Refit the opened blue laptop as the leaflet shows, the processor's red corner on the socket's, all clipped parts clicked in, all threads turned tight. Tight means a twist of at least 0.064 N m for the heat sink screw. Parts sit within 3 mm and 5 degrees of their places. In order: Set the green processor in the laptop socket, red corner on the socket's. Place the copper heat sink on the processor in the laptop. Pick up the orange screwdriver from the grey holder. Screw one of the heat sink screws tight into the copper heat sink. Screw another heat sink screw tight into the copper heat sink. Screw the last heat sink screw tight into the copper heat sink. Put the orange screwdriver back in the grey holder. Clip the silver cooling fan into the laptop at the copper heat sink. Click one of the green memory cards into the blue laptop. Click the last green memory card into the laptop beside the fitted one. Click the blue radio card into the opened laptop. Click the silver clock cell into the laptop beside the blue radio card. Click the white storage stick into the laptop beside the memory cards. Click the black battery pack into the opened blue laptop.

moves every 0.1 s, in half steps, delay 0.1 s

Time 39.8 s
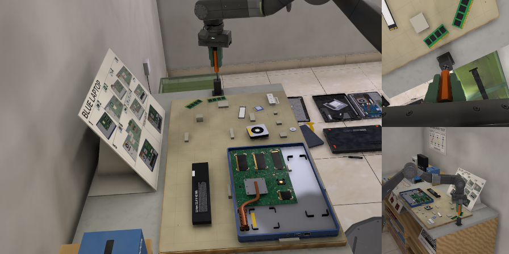C533 R507649578498600501406498533017e582569525

R607472446502418499500
R616498441503410500500
R616510441503410500500
R608522445503418500500
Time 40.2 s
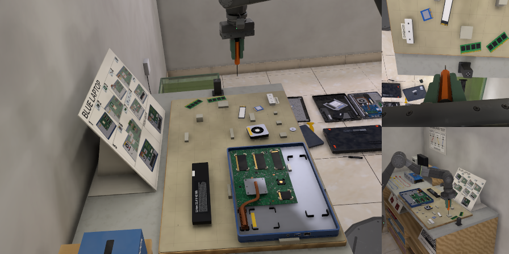C533 R528641567498600502403498478017e600548516

R598532451502428499500
R576538462498450494500
R550538475496472493500
R523524487498488494500
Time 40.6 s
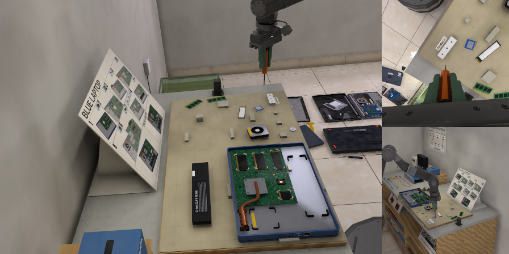C533 R549647557498600501427499431017e612538510

R509506495
hold
hold
R502506496
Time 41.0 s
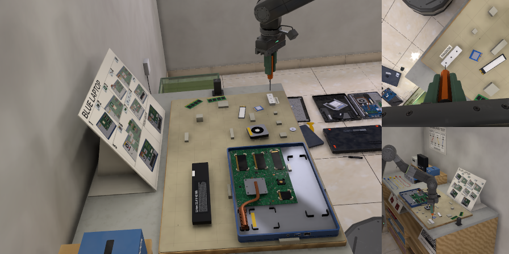C533 R552651555500600500431500428017e612538510

R502514496
R502516496
R502510499
R502506499
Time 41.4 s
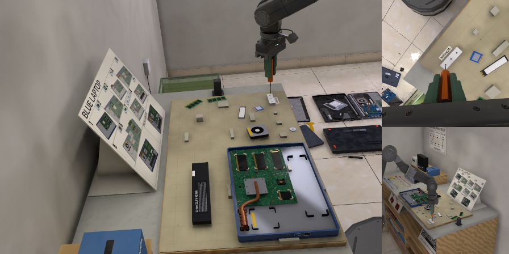C533 R552654555501600500431500428017e611539511

R502504499
hold
hold
hold
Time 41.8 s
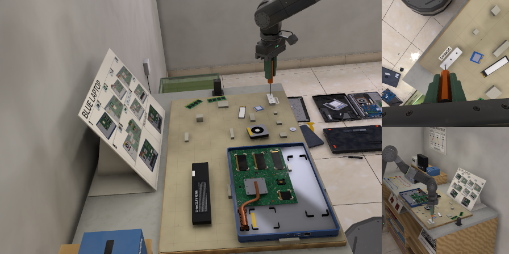C533 R552655555500600500431500428017e610539511

R501476492501492502500
R496456477501478504500
R487454445501450504500
R477466416500422500500
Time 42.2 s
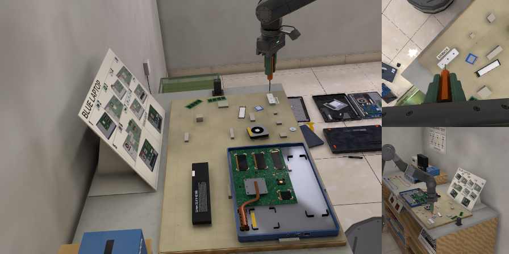C533 R551649551498600500441499419017e613537508

R472476402502408499500
R473482399500404497500
R474486398499404498500
R473488399499404498500
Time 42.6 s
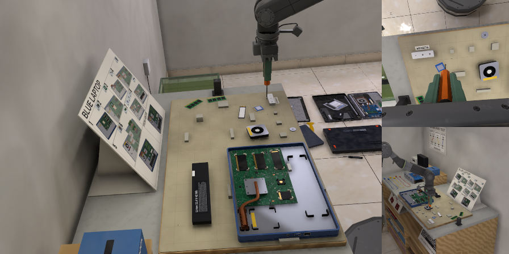C533 R545644530500600501507501400017e616534499

R474490401499404498500
R473492399499402498500
R474494398499402498500
R473494399497404500500
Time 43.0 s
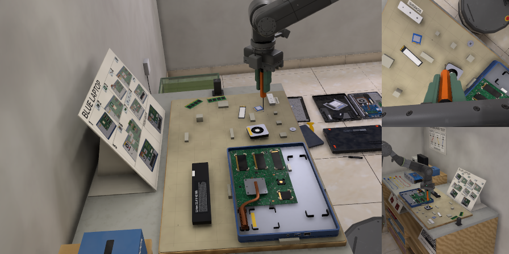C533 R538642507501600501573500432017e614534490

R473496399497404500500
R474498398497404500500
R473498396497404500500
R473498396498404501500
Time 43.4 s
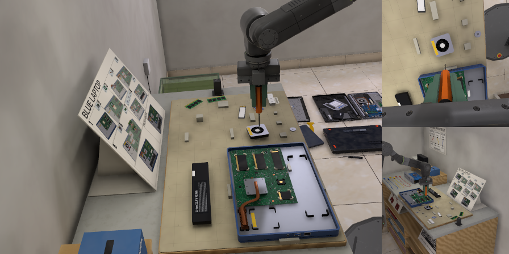C533 R532642484501600500600499499017e611536481

R473500396498404501500
R471502395498404501500
R471504395498404501500
R471506395497404503500
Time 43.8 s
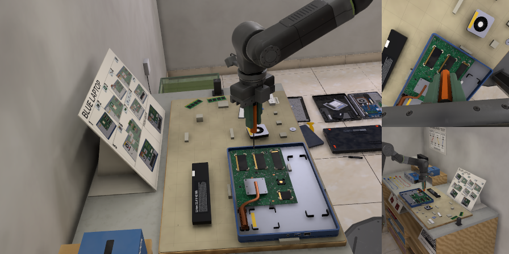C533 R525642461501600501574499567017e607540471

R473508399497408503500
R476512406498416501500
R482518428498436501500
R489522454497458500500
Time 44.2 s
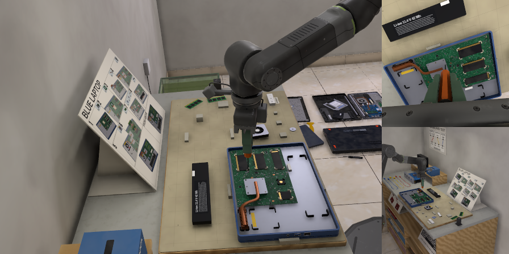C533 R519645439500600501516499599017e601546460

R496514480499480498500
R500504494500494500500
R503498500
hold
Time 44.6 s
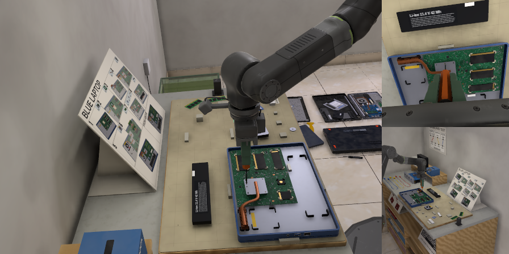C533 R518648434500600500503500600017e598550456

hold
hold
R503498503
hold
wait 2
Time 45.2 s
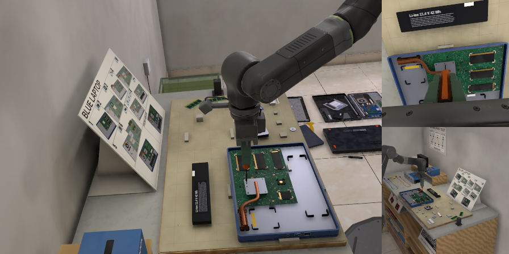C533 R518648435500600500503500600017e599550456

R503502500
R502508499
R502508499
R503504500
R504502502
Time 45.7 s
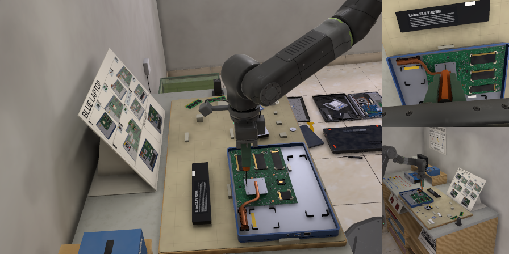C533 R517649434500600500503500600017e598550456

R504502502
hold
R501502502
hold
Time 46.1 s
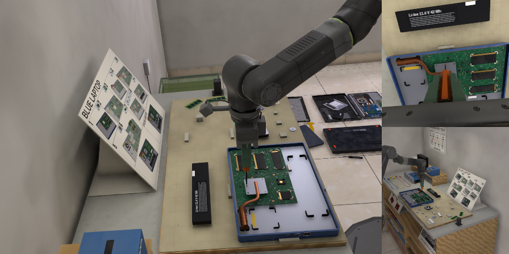C533 R518650434500600500503500600017e598550456

hold
hold
R503498503
R503494503
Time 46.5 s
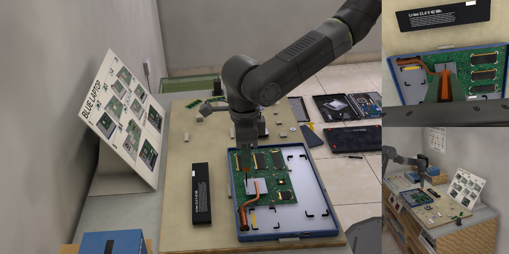C533 R517650434500600500503500600017e598550456

hold
hold
R503498500
R503502500
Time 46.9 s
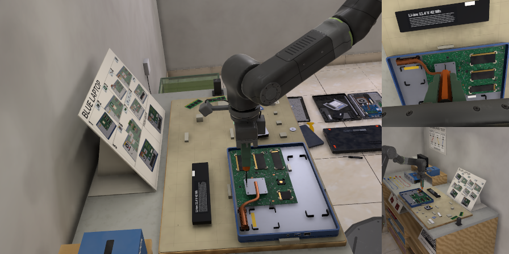C533 R517649434500600500503500600017e598550456

R503504500
hold
R501502502
hold
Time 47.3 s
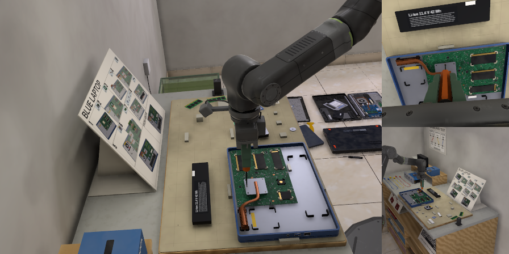C533 R518650434500600500503500600017e598550456

hold
R503498503
R503494503
hold
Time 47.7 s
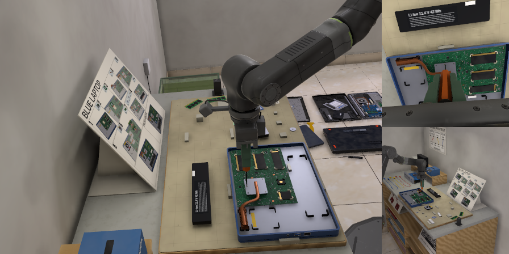C533 R517650434500600500503500600017e598550456

hold
hold
R502502499
R503504500
R503502500
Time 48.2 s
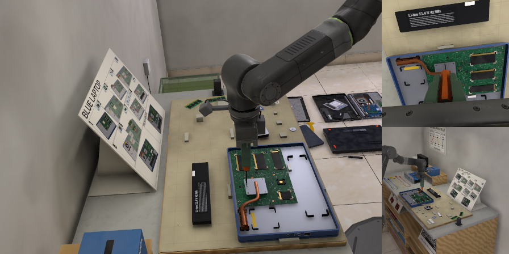C533 R517650434500600500503500600017e598550456

R501502502
hold
hold
R503498500
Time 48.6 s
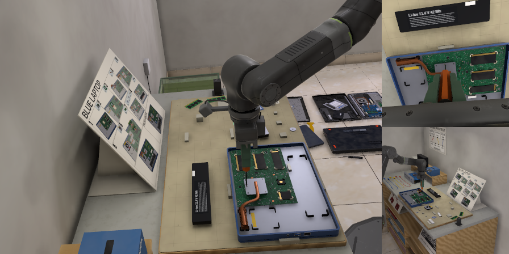C533 R517650434500600500503500600017e598550456

R503494500
hold
hold
hold
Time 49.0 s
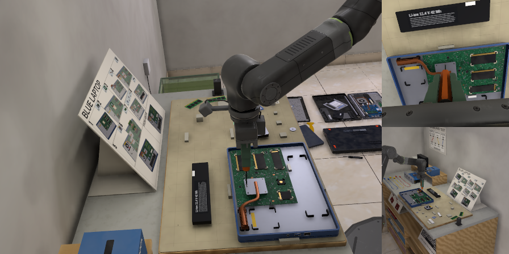C533 R517649434500600500503500600017e598550456

R503502500
R503504500
hold
R503500503
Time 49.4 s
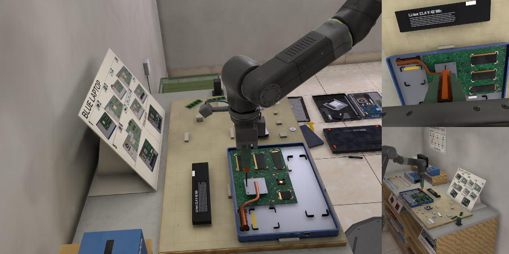C533 R517650434500600500503500600017e598550456

hold
hold
R503500500
R503504500500508500500
R504504502500548500500
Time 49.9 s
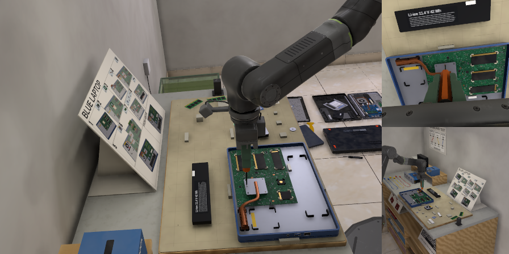C533 R518650434500600500503500600017e598550456

R503502503501590502500
R503504503500608500500
R501504502500612500500
R501504502502614499500
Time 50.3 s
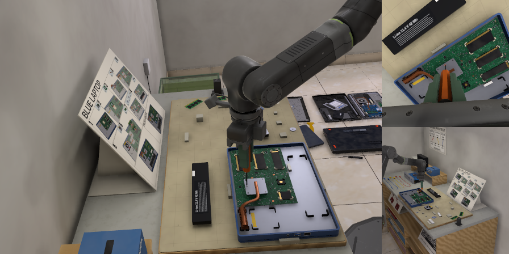C533 R518650434500600499556501583017e598550456

R501504502502614499500
R503502503501612502500
R503502503501612502500
R501504502502612499500
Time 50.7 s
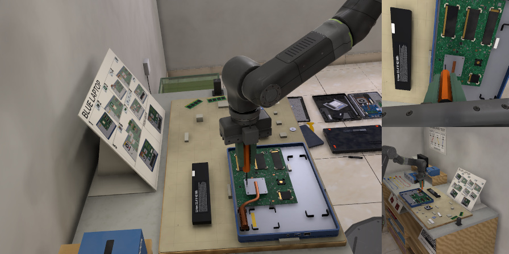C533 R518650434500600500599500512017e598550456

R501504502502614499500
R503504503501614502500
R503502503501612502500
R503502503500612500500
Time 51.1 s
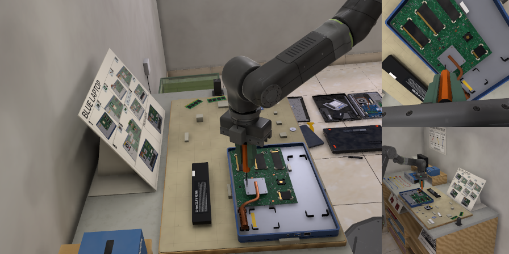C533 R518650434500600500574500433017e598550456

R503504503500614500500
R503504503502614499500
R503504503502612499500
R503504503502612499500
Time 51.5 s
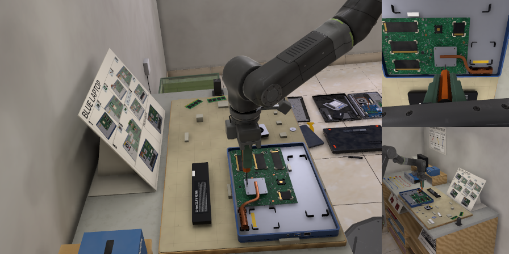C533 R518650434500600500498500400017e598550456

R503502503501614502500
R503502503503614500500
R503504503502612499500
R503504503500612500500
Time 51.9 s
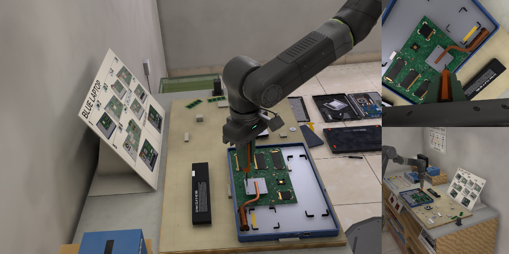C533 R518650434500600500423500436017e598550456

R503504503500606500500
R501504502500566500500
hold
hold
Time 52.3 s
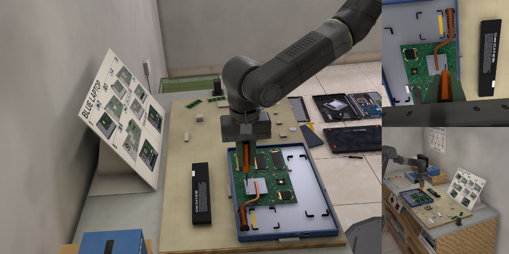C533 R518650434500600499400500501017e598550456

R501502502501500502500
hold
hold
R501498502
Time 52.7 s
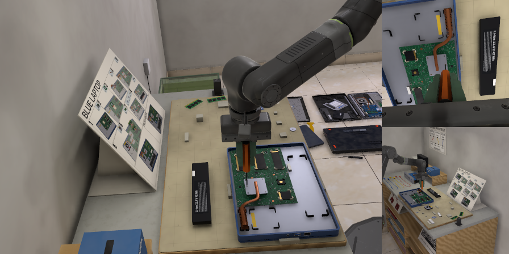C533 R518650434500600500400500503017e598550456

R501492502500492500500
R501492502500452500500
R504494502500410500500
R504496502500392500500
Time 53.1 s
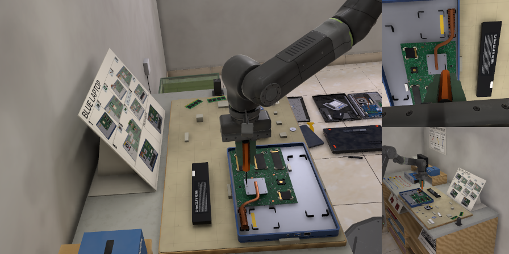C533 R517650434500600500401500487017e598550456

R503498500500390500500
R501498502500390500500
R501498502500388500500
R503498500500388500500
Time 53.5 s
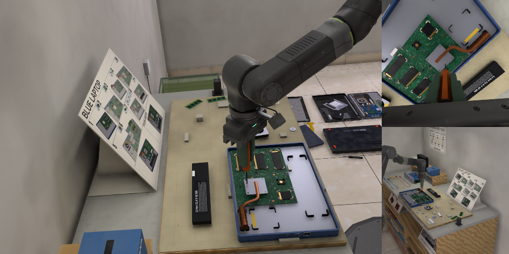C533 R518650434500600500443500418017e598550456

R503498500500388500500
R503498500500388500500
R503498503500388500500
R503498503500388500500
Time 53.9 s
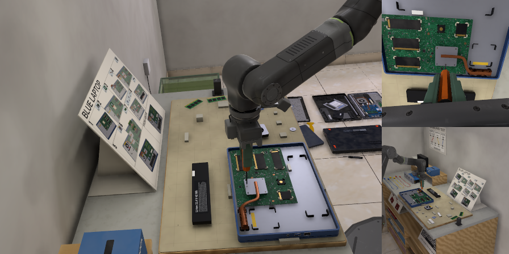C533 R518650434500600500525500403017e598550456

R501498502500390500500
R503498500500390500500
R503498500500388500500
R503498500500388500500
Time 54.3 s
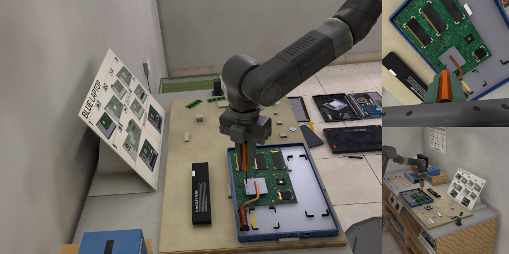C533 R518650435500600500589500455017e598550456

R503498500500388500500
R503498500500388500500
R501498502500388500500
R501498502500388500500
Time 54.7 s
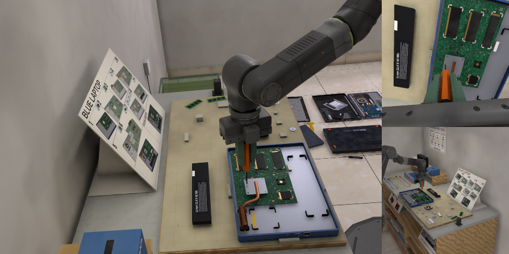C533 R518650434500600500592500538017e598550456

R503498500498388501500
R503496500498388501500
R504498502500396500500
R503504503500436500500
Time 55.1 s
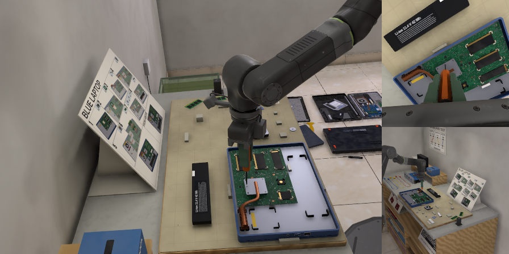C533 R518649434500600500531500595017e598550456

R501510502500486500500
R503506500500544500500
R503504500500590500500
R503504500500610500500
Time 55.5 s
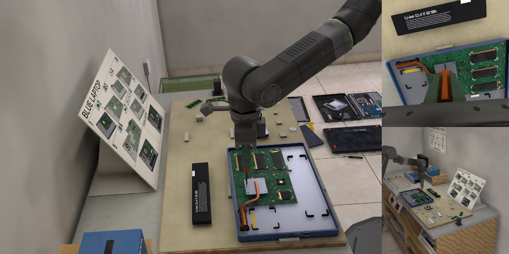C533 R518650434500600500518500598017e598550456

R501504502500614500500
R501504502500614500500
R501504502500614500500
R501504502501614502500
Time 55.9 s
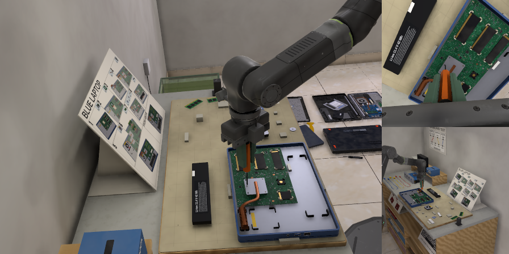C533 R518650434500600500585500552017e598550456

R501504502501614502500
R501504502501614502500
R500504503500614500500
R500504503500614500500
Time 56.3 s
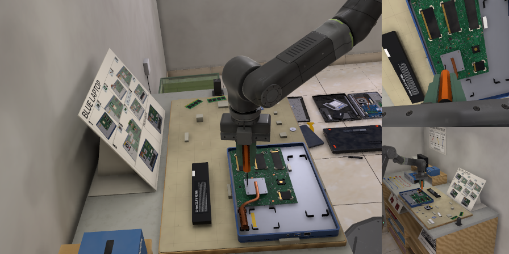C533 R518650434500600500595500470017e598550456

R501504504501614502500
R503504503501614502500
R501504502501614502500
R501504502502614499500
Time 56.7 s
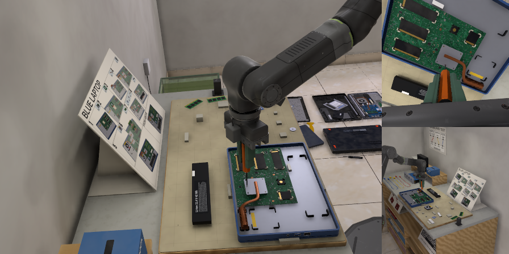C533 R518650434500600499540500408017e598550456

R503502503502614499500
R503502503500614500500
R503502503500614500500
R503502503500614500500
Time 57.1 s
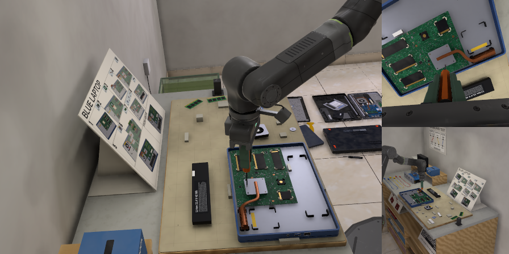C533 R518651434500600500457500410017e598550456

R501504502503614500500
R501504502503614500500
R503504503500606500500
R503502503500566500500
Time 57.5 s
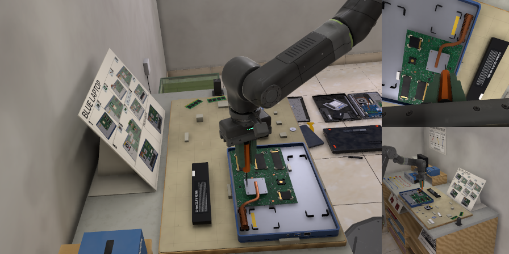C533 R518651434500600500403500474017e598551456

R501502502500524500500
hold
hold
R503496500
R503492500501492502500
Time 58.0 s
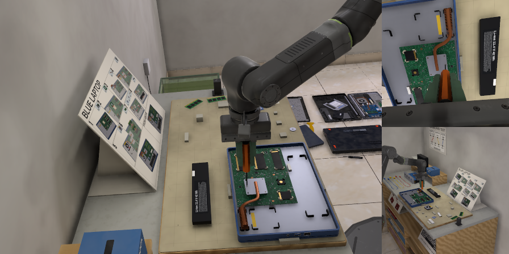C533 R518651434500600500400500503017e598551456

R503492503501454502500
R503494503500412500500
R501496502499392498500
R503498500500388500500
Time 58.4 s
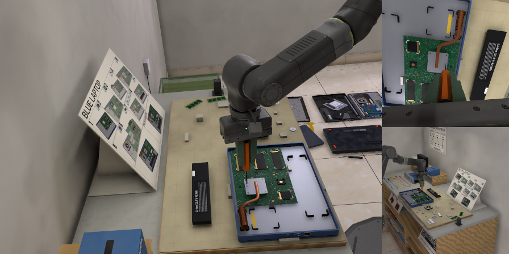C533 R518650435500600500405500468017e598550456

R503500500500388500500
R503498500500388500500
R501498502500388500500
R503498503500388500500
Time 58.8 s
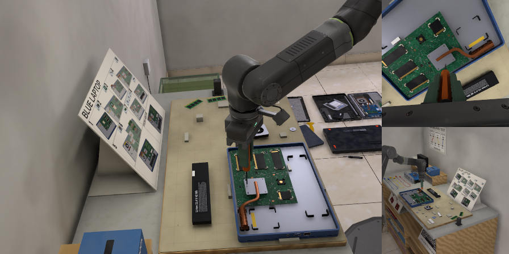C533 R518650434500600500462500407017e598550456

R504498502500390500500
R503498500500390500500
R503498500500388500500
R501498502500388500500
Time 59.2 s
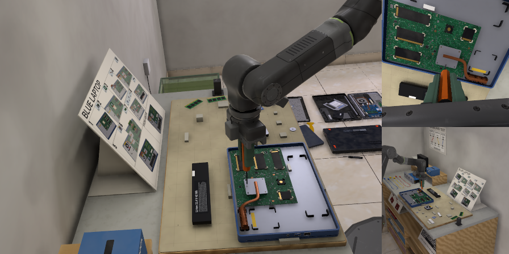C533 R518650434500600500545500410017e598550456

R501498502500388500500
R503498500500388500500
R503498500500388500500
R503496500500388500500
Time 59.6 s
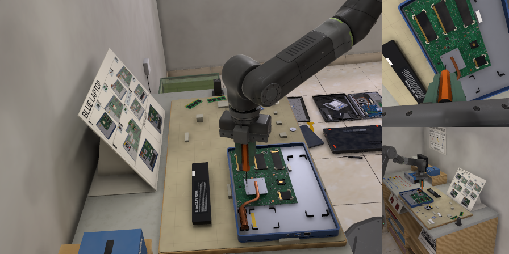C533 R518650434500600500597500475017e598550456

R501498502500388500500
R501498502500388500500
R503498500500388500500
R503498500498390501500
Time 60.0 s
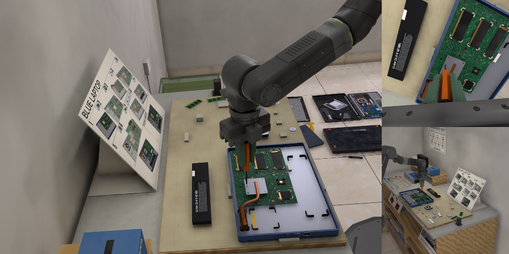C533 R517650434500600500582500557017e598550456

R504498502497390500500
R503498503500396500500
R501504502500434500500
R503508500500486500500
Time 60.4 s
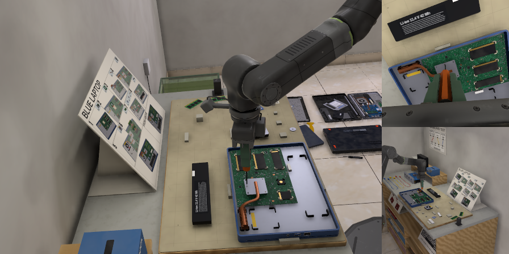C533 R518650435500600500513500599017e598550456

R503506500500544500500
R503504500500590500500
R503504500500610500500
R501504502500614500500
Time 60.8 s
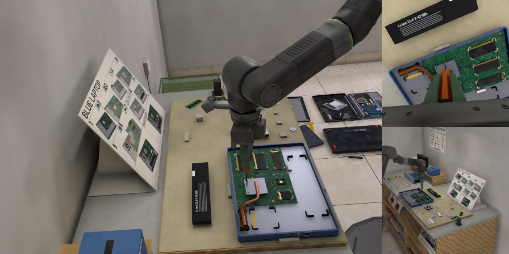C533 R518650434500600500537500593017e598550456

R501504502500614500500
R501504502501614502500
R501504502501614502500
R501504502501614502500
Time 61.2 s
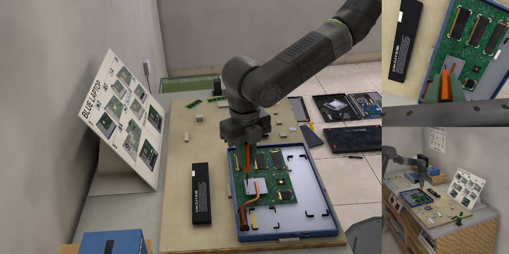C533 R518650434500600500594500533017e598550456

R500504503500614500500
R500504503500614500500
R501504504501614502500
R503504503501614502500
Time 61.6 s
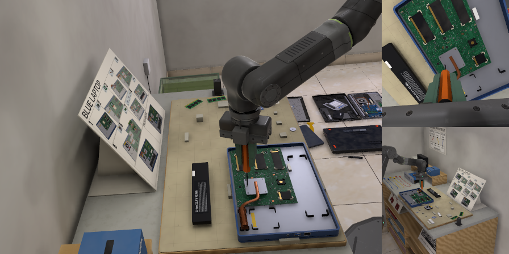C533 R518650434501600499587499450017e598551456

R501504502501614502500
R501504502502614499500
R503502503502614499500
R503502503500614500500
